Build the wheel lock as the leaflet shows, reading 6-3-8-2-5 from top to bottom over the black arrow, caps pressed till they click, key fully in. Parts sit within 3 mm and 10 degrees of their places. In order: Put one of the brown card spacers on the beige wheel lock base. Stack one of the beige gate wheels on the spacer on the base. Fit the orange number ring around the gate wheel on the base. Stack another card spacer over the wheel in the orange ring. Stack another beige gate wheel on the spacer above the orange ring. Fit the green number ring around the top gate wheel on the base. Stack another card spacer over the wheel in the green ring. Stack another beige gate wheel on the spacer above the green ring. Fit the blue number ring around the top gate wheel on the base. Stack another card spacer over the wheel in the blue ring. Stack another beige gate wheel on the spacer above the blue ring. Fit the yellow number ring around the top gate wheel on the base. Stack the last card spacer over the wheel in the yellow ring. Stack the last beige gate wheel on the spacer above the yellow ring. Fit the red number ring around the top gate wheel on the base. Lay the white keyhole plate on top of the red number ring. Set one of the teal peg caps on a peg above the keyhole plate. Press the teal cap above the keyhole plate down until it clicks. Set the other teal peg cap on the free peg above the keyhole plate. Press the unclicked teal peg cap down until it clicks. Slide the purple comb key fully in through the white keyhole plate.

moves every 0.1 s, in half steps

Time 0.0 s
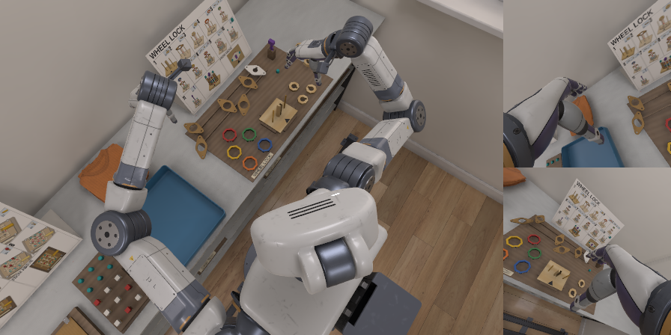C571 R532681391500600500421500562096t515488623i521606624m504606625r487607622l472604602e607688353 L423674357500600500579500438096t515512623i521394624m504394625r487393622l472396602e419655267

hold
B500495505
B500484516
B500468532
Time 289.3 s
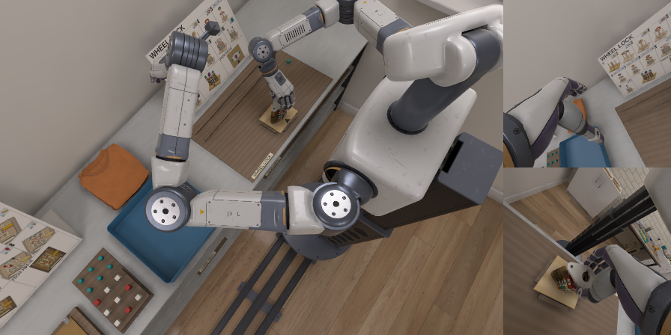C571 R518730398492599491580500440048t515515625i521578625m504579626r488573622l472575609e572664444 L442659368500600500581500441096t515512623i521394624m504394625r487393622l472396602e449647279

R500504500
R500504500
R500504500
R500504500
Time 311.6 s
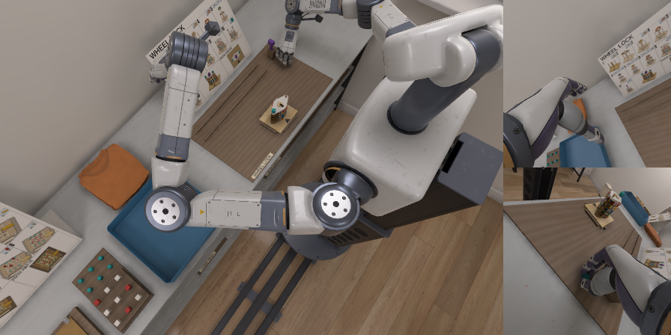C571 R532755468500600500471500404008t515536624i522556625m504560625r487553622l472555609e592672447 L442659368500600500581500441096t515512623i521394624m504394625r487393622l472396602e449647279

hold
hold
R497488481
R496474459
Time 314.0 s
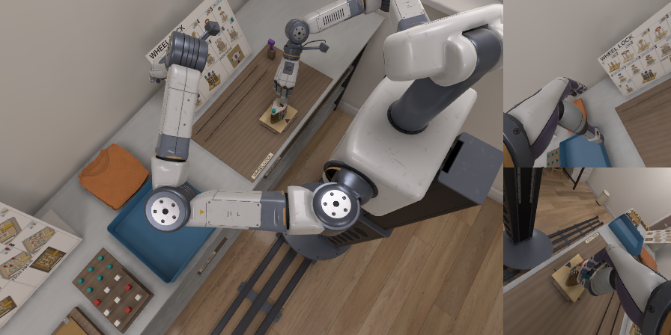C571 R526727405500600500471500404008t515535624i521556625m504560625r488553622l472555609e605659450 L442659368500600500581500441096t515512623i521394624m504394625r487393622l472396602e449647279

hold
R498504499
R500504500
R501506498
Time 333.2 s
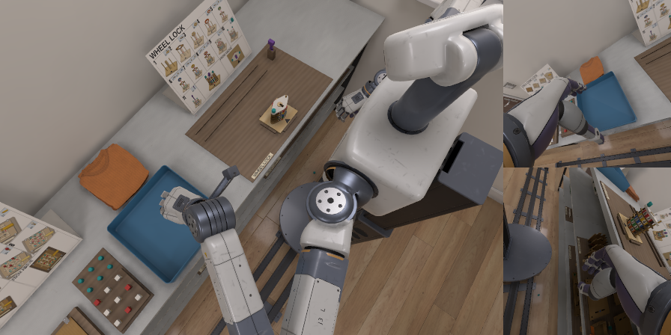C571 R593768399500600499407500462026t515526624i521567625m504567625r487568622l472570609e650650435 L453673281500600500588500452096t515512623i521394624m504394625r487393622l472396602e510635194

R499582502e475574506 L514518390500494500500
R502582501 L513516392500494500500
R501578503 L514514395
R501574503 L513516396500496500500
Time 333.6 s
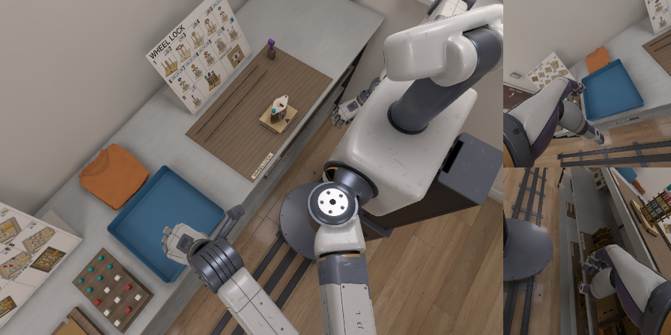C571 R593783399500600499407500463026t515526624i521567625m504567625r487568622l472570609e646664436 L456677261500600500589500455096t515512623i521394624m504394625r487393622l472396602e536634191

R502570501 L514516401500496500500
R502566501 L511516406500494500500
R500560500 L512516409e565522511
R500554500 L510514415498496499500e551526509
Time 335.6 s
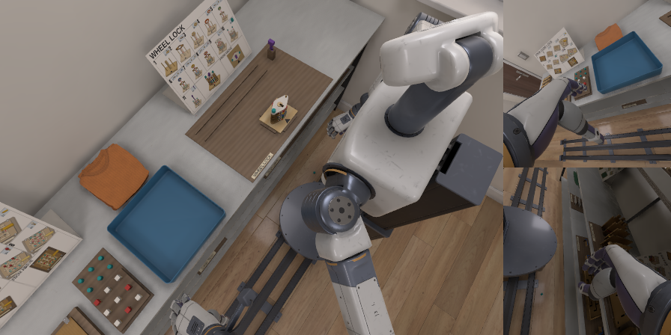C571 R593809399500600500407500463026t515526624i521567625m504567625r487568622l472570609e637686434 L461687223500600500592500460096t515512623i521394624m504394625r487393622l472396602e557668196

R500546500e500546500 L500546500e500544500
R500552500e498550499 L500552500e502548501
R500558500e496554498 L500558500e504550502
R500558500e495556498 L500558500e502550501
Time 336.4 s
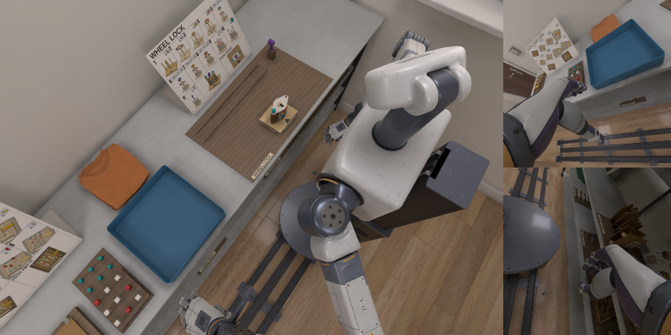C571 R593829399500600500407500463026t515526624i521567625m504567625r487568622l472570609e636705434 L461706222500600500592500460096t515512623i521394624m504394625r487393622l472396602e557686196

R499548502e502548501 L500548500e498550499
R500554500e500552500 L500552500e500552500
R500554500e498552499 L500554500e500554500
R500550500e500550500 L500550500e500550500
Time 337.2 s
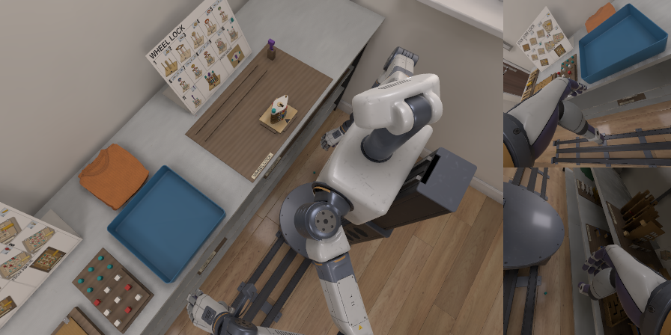C571 R593847399500600500407500463026t515526624i521567625m504567625r487568622l472570609e636724434 L461725222500600500592500460096t515512623i521394624m504394625r487393622l472396602e558705196

R500548500e502548501 L500548500e500548500
R500548500e500548500 L500548500e500550500
R500548500e500548500 L500548500e500548500
R500546500e500546500 L500546500e498548499
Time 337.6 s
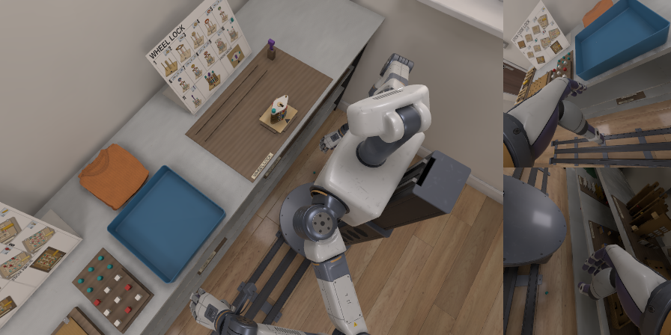C571 R593856399500600500407500463026t515526624i521567625m504567625r487568622l472570609e636733434 L461734222500600500592500460096t515512623i521394624m504394625r487393622l472396602e557714196

R500546500e500546500 L500546500e500546500
R500546500e500546500 L500546500e500546500
R500550500e500548500 L500550500e500546500
R500548500e500548500 L500548500e500548500
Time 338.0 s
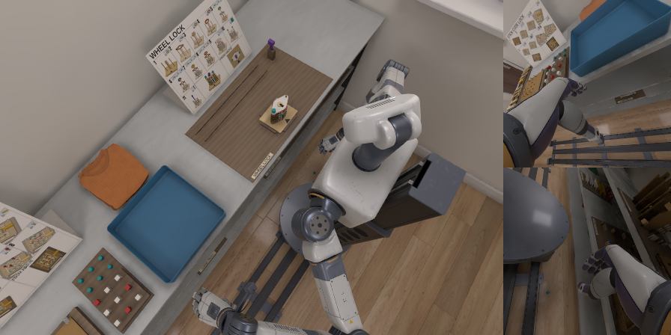C571 R593865399500600500407500463026t515526624i521567625m504567625r487568622l472570609e636742434 L461743222500600500592500460096t515512623i521394624m504394625r487393622l472396602e557723196

R500546500e500546500 L500546500e500546500
R500544500e502544501 L500542500e498546499
R500550500e500548500 L500550500e500548500
R500548500e500548500 L500548500e500550500
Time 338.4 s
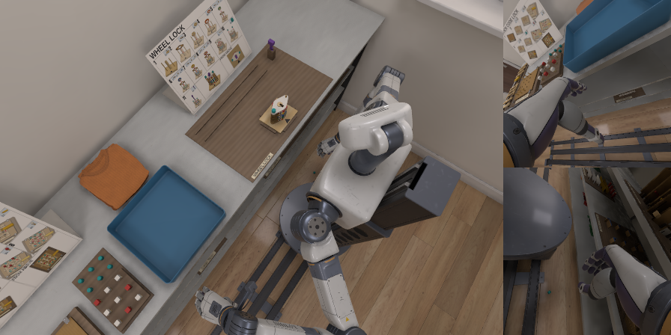C571 R593874399500600500407500463026t515526624i521567625m504567625r487568622l472570609e636751434 L461752222500600500592500460096t515512623i521394624m504394625r487393622l472396602e557732196

R500548500e500548500 L500548500e500548500
R500546500e502546501 L500546500e500546500
R500550500e500548500 L500550500e500548500
R500548500e500548500 L500548500e500548500
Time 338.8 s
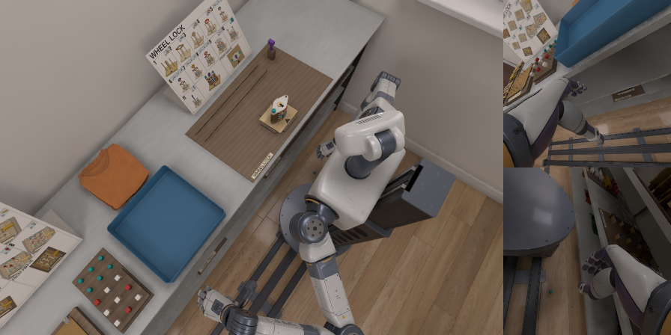C571 R593883399500600500407500463026t515526624i521567625m504567625r487568622l472570609e636760434 L461761222500600500592500460096t515512623i521394624m504394625r487393622l472396602e557741196

R500548500e500548500 L500548500e500548500
R500548500e500548500 L500548500e500548500
R500546500e500546500 L500546500e500548500
R500546500e500546500 L500546500e500546500
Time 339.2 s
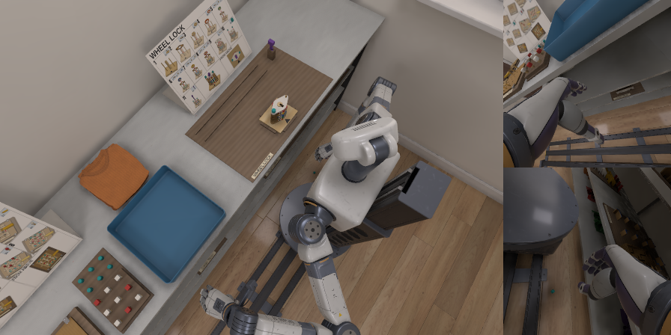C571 R593892399500600500407500463026t515526624i521567625m504567625r487568622l472570609e636769434 L461770222500600500592500460096t515512623i521394624m504394625r487393622l472396602e557750196

R500548500e500546500 L500548500e500546500
R500546500e500546500 L500546500e500546500
R500542500e502542501 L500542500e498544499
R500536500e505536502 L500536500e496544498
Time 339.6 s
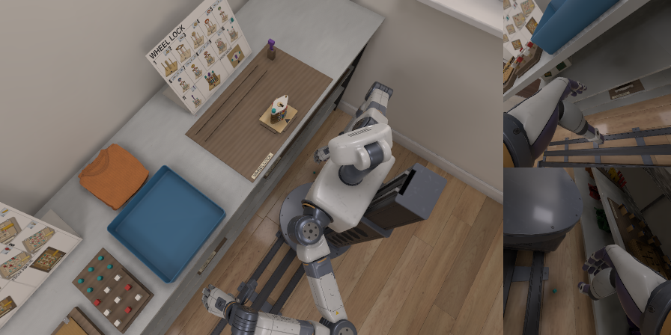C571 R593901399500600500407500463026t515526624i521567625m504567625r487568622l472570609e636777434 L461778222500600500592500460096t515512623i521394624m504394625r487393622l472396602e557759196

R499528502e505530502 L500528500e496536498
R500520500e504520502 L500520500e496526498
R500512500 L500512500e498512499
hold
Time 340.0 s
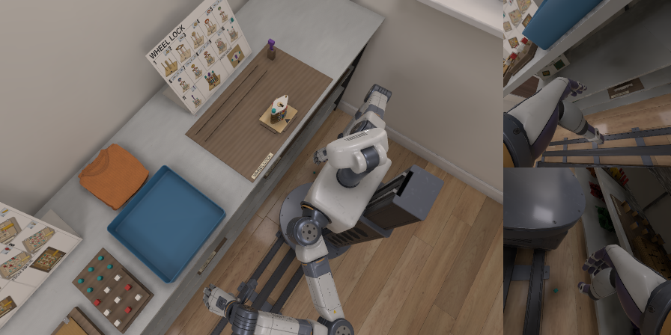C571 R593905399500600500407500463026t515526624i521567625m504567625r487568622l472570609e637782434 L461783223500600500592500460096t515512623i521394624m504394625r487393622l472396602e557764196

hold
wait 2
Rt500499500i500501500
Rt500493502i499509502m500494496r500497499
Rt500480502i497523502m501480481r501483488l503490497
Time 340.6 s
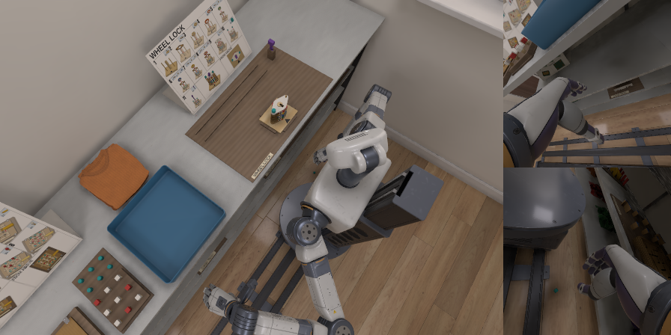C571 R593905399500600500407500463031t515522625i521573627m504563622r488566621l472569609e637782434 L461783223500600500592500460096t515512623i521394624m504394625r487393622l472396602e557764196

Rt500470501i495529500m502477464r502474470l507473482
Rt500470497i495528496m502485459r502477455l507470464
Rm501496471r501491460l502482458
Rr501499477l501497471
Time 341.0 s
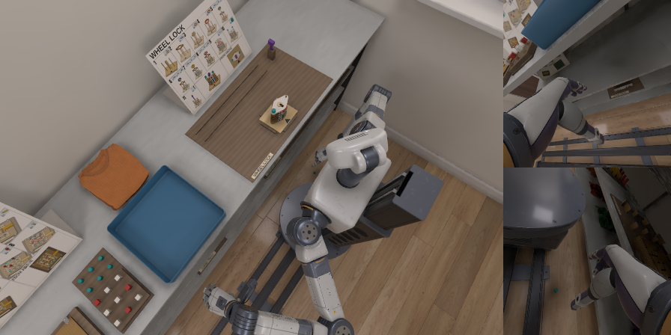C571 R593905399500600500407500463069t515490623i515605624m506543577r490540571l479537567e637782434 L461783223500600500592500460096t515512623i521394624m504394625r487393622l472396602e557764196

Rm500500495
Rt500498500r500500498
R500500500t500513501i500491502r500500498l500500498
R500498500496502498500t500517502i500489502
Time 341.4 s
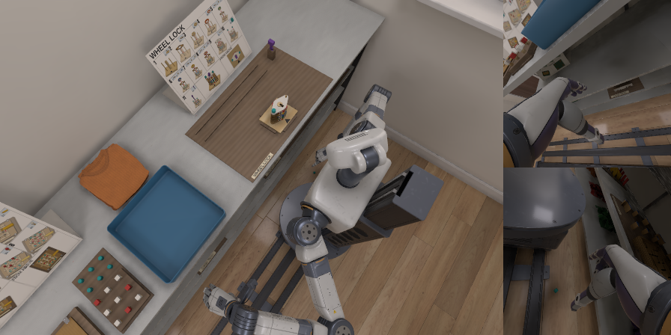C571 R593905399500600500407500463063t514494624i515600625m506543574r490540566l478539560e637782434 L461783223500600500592500460096t515512623i521394624m504394625r487393622l472396602e557764196

R501496503493504497500t501514501i500487501r500500499
R502494505486506496500i500489500
R502494505482508496500t500502498i500490500
R501492507476512496500t500508499i500489500
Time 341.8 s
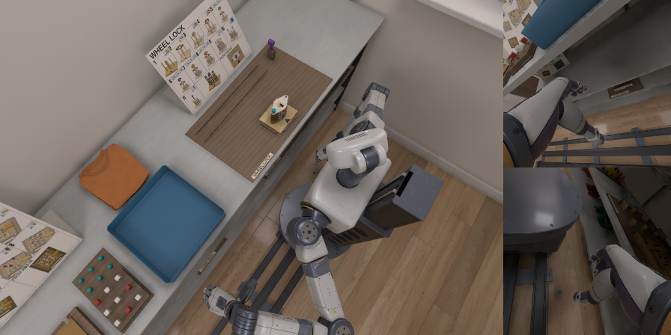C571 R594904399502600490406499467044t515506624i515585626m506543574r490540566l478539560e635781436 L461783223500600500592500460096t515512623i521394624m504394625r487393622l472396602e557764196

R501490507472514494500t500511500i500489500
R503488508468516494500t500511500i500489500
R505488509464516493500t500510500i500490500
R505486509462516492500t500509500i500494500e471498511
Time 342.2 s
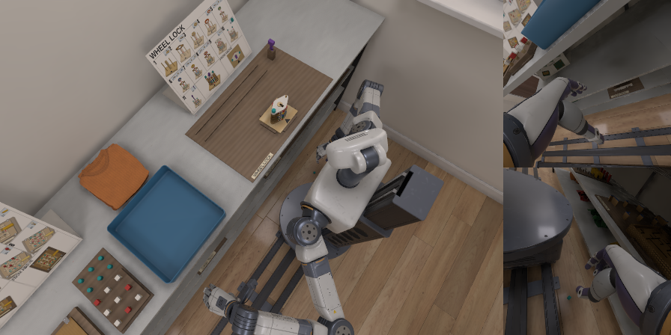C571 R595901400504595469403497477024t515519624i515572626m506543574r490540566l478539560e628779440 L461783223500600500592500460096t515512623i521394624m504394625r487393622l472396602e557764196

R504486511462516492500t500499500i500496499l501500500e480500506
R505486509462518492500t500504499i500491498m500500498r500501498l501500498e487506501
R505488509465518491500t500499500i500499500m500501500r500501500l501500500e487508501
R506490507467516492500t500505500i500497500l500500499e493512497
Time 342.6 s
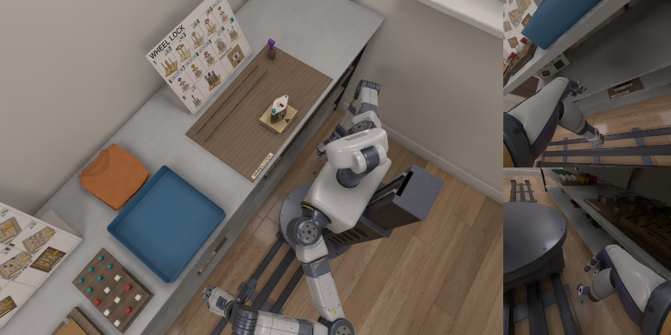C571 R595898401504585448401498488019t515521624i515567625m506543573r490541565l479539559e625780440 L461783223500600500592500460096t515512623i521394624m504394625r487393622l472396602e557764196

R504492506470514493500t500501501i500503501m500500502r500500501l500500501e498514495
R505492504474512495500t500503500i500499500m500500501e503514493
R504494506480510495500t500501500i500502500e505512494
R503496503486506496500
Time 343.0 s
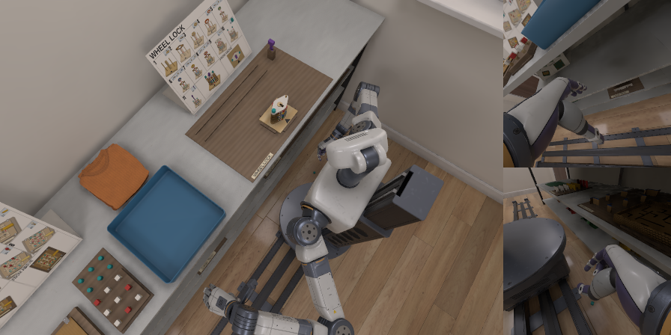C571 R596897401503575434400500496017t515524624i516569625m506543574r490540566l479539560e625782439 L461783223500600500592500460096t515512623i521394624m504394625r487393622l472396602e557764196

R501498503490504498500
hold
hold
hold
Re508500497
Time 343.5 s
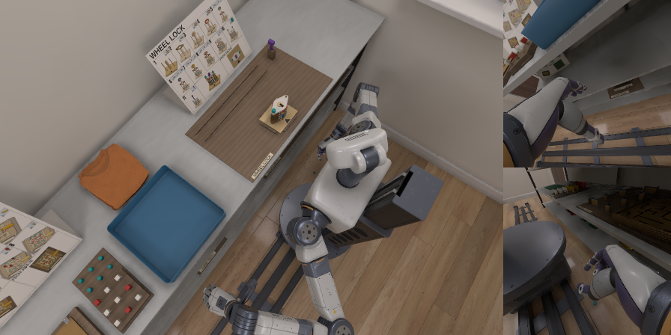C571 R596896402502573432400500497018t515524624i516569625m506544574r490540566l479539560e625783439 L461783223500600500592500460096t515512623i521394624m504394625r487393622l472396602e557764196

R500506500e508506497 L500508500e500508500
R500518500e505516498 L500518500e500518500
R500530500e500530500 L500530500e500530500
R500540500e500540500 L500538500e500540500
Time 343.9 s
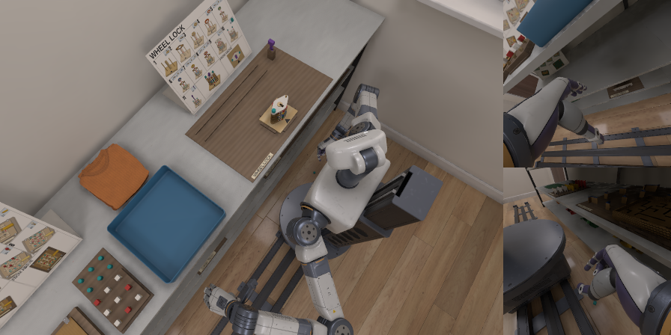C571 R596899401502573432400500497018t515524624i516569625m506544574r490540566l479539560e625786438 L461786223500600500592500460096t515512623i521394624m504394625r487393622l472396602e557767196

R500550500e498548499 L500548500e500548500
R500558500e497558497 L500558500e502552501
R500560500e495560496 L500562500e504554502
R500556500e497554497 L500556500e502550501
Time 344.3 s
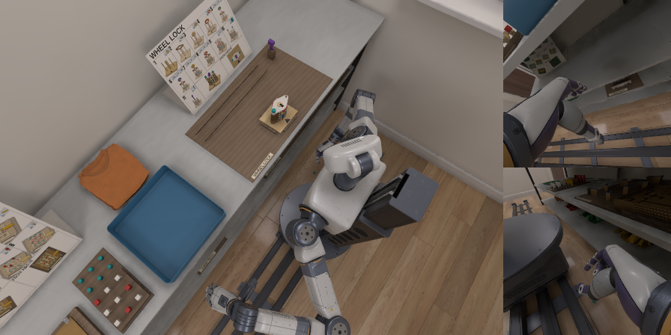C571 R596909401502573432400500497018t515524624i516569625m506544574r490540566l479539560e625796438 L461796223500600500592500460096t515512623i521394624m504394625r487393622l472396602e557776196

R500550500e498550499 L500550500e502548501
R500544500e502544501 L500544500e500546500
R500546500e502544501 L500546500e500546500
R500546500e502544501 L500544500e498546499
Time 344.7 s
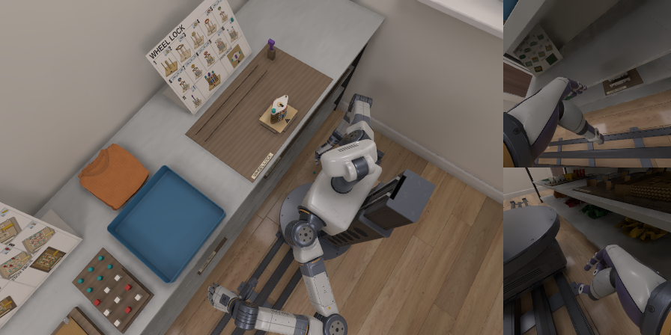C571 R596919401502573432400500497018t515524624i516569625m506544574r490540566l479539560e625805438 L461805222500600500592500460096t515512623i521394624m504394625r487393622l472396602e557785196

R500548500e500548500 L500548500e500548500
R500546500e502544501 L500546500e500548500
R500548500e500546500 L500548500e500548500
R500550500e500548500 L500548500e500548500
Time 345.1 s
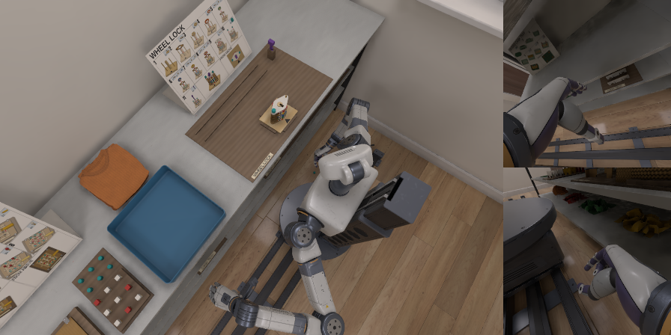C571 R596928401502573432400500497018t515524624i516569625m506544574r490540566l479539560e625814438 L461814222500600500592500460096t515512623i521394624m504394625r487393622l472396602e557794196

R500550500e500550500 L500550500e500548500
R500548500e500548500 L500550500e500550500
R500548500e500546500 L500548500e500548500
R500546500e500546500 L500546500e500548500
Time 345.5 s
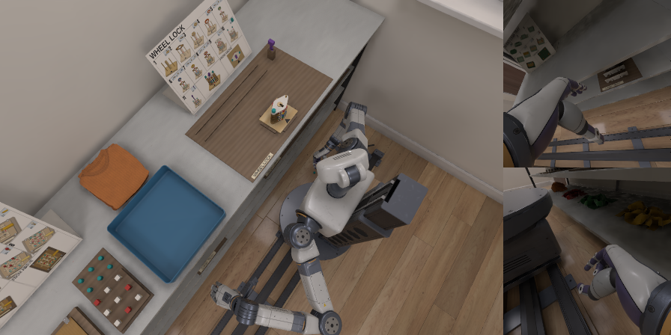C571 R596937401502573432400500497018t515524624i516569625m506544574r490540566l479539560e625823438 L461823222500600500592500460096t515512623i521394624m504394625r487393622l472396602e557803196

R500546500e502544501 L500544500e500546500
R500546500e502546501 L500546500e500546500
R500548500e500546500 L500548500e500548500
R500548500e500546500 L500548500e500548500
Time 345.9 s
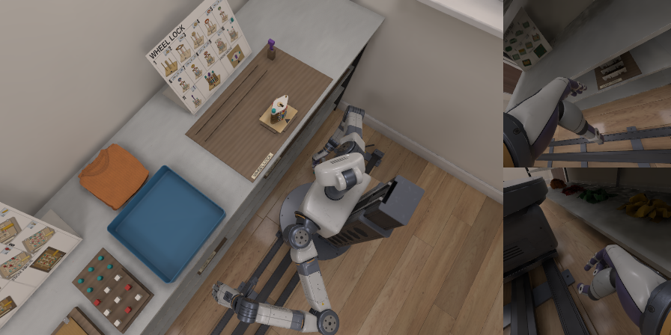C571 R596946401502573432400500497018t515524624i516569625m506544574r490540566l479539560e625832438 L461832223500600500592500460096t515512623i521394624m504394625r487393622l472396602e557812196

R500544500e501544503 L500544500e498546499
R500538500e505536504 L500538500e496546498
R500528500e505528504 L500528500e496536498
R500516500e503516503 L500516500e498522499
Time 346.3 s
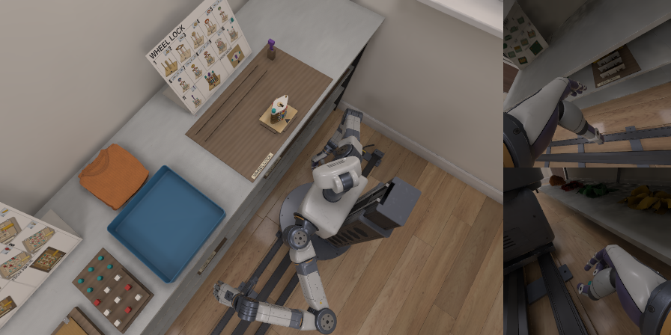C571 R596953401503573432400500497018t515524624i516569625m506544574r490540566l479539560e626840438 L461840223500600500592500460096t515512623i521394624m504394625r487393622l472396602e557821196

hold
hold
hold
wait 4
R500502500
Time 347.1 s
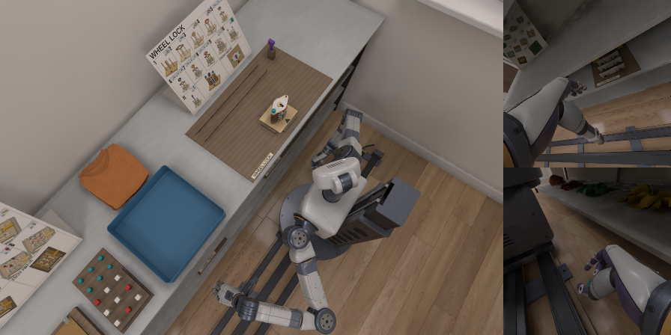C571 R596954401502573432400500497018t515524624i516569625m506544574r490540566l479539560e626840439 L461840223500600500592500460096t515512623i521394624m504394625r487393622l472396602e557821196

R499508502
R499512502
R497514501
R497514501
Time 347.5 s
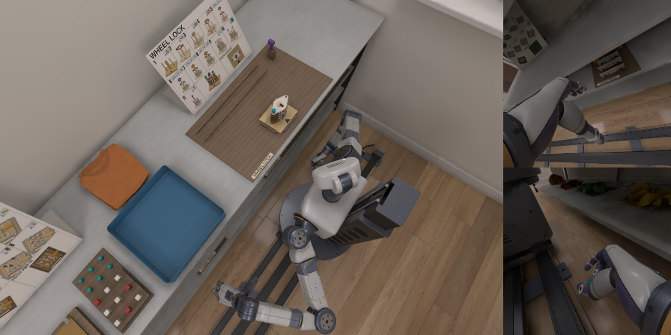C571 R596956402502573432400500497018t515524624i516569625m506544574r490540566l479539560e625842438 L461840223500600500592500460096t515512623i521394624m504394625r487393622l472396602e557821196

R497514501
R499512502
R499512502
R497512503
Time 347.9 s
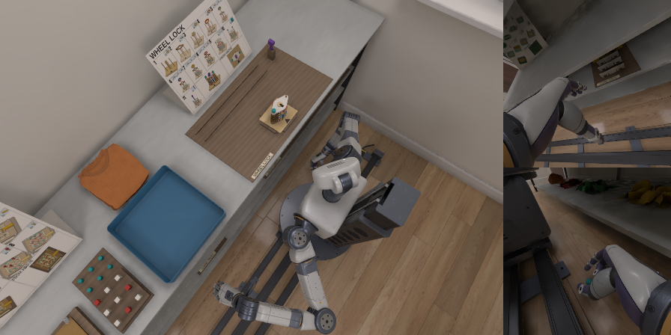C571 R596958402502573432400500497018t515524624i516569625m506544574r490540566l479539560e623844437 L461840223500600500592500460096t515512623i521394624m504394625r487393622l472396602e557821196

R497514503
R497514503
R499514502
R499512502
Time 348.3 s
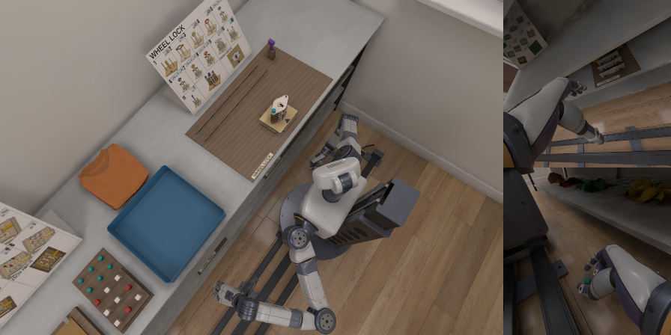C571 R595961402502573432400500497018t515524624i516569625m506544574r490540566l479539560e622847436 L461840223500600500592500460096t515512623i521394624m504394625r487393622l472396602e557821196

R499512502
R499510502
R497506501
hold
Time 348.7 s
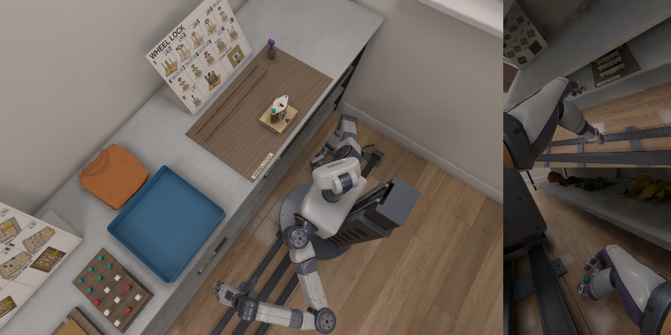C571 R595962403502573432400500497018t515524624i516569625m506544574r490540566l479539560e621849435 L461840223500600500592500460096t515512623i521394624m504394625r487393622l472396602e557821196

hold
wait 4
R500502500500502500500
R499506502499508502500
R499510502499512502500
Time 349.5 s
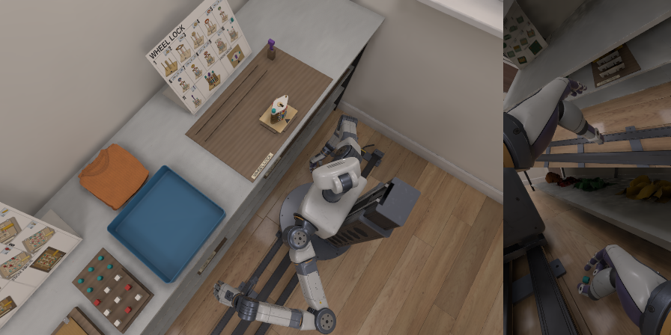C571 R594963403500573432400500500018t515524624i516569625m506544574r490540566l479539560e621849435 L461840223500600500592500460096t515512623i521394624m504394625r487393622l472396602e557821196

R498514499500510500500
R498514499500506500500
R498514499
R500512500
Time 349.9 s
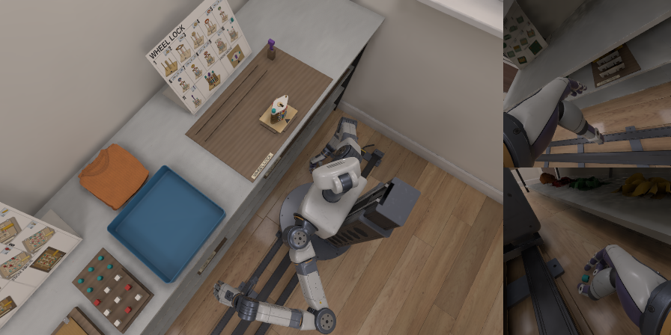C571 R594965403497573432400500503018t515524624i516569625m506544574r490540566l479539560e622852433 L461840223500600500592500460096t515512623i521394624m504394625r487393622l472396602e557821196

R499512502
R500510500
R500510500
R500500500i499500500
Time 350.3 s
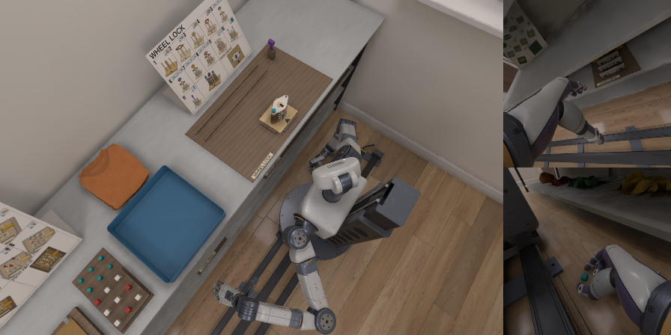C571 R594967403497573432400500504018t517524624i516569625m506544574r490540566l479539560e621854432 L461840222500600500592500460096t515512623i521394624m504394625r487393622l472396602e557821196

R501498498
Rt498500500
hold
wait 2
Rt499505500i500495500
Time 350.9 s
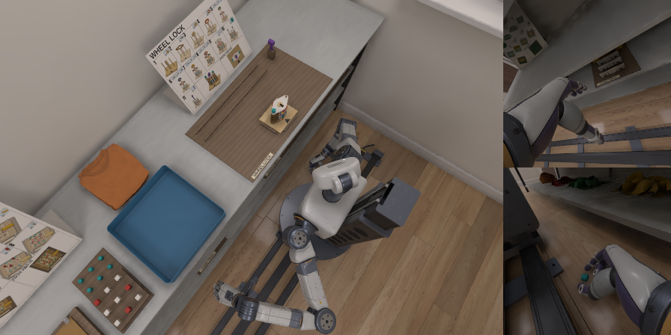C571 R594966403497573432400500503018t515524624i515569625m506544574r490540566l479539560e621853432 L461840223500600500592500460096t515512623i521394624m504394625r487393622l472396602e557821196

Rt500505500
Rt500506500i500495500
Rt500505500i501495500
Rt499505500i500495500
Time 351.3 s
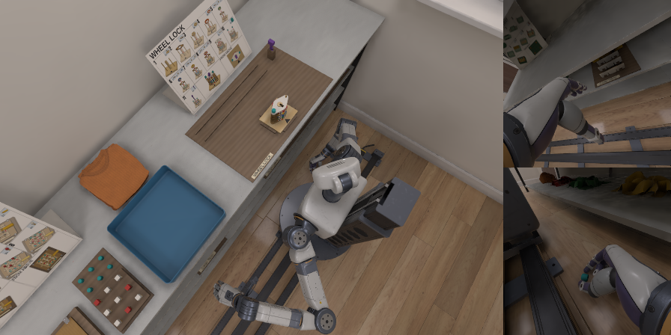C571 R594966403497573432400500503008t516530625i516563626m506544574r490540566l479539560e621853432 L461840223500600500592500460096t515512623i521394624m504394625r487393622l472396602e557821196

Rt499505500i500495500
Rt499505500i500495500
Ri500498500
Rt500505498i501496498
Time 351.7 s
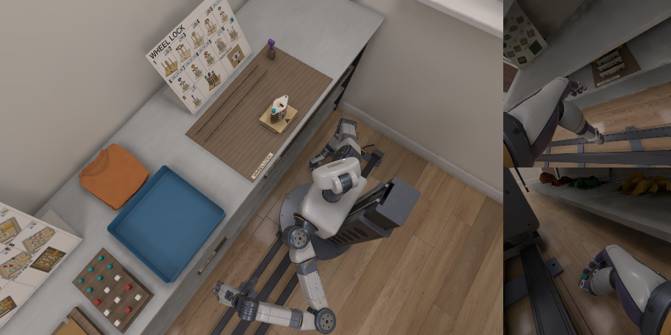C571 R594966403497573432400500503005t516532625i515560626m506544574r490540566l479539560e621853432 L461840223500600500592500460096t515512623i521394624m504394625r487393622l472396602e557821196

Rt500510497i501491497m500500497r500500497l500500498
Rl501500497
Rt500506498i501495499m500500497r500500497
Rt500505499i501496499m500500497r500500497l501500497
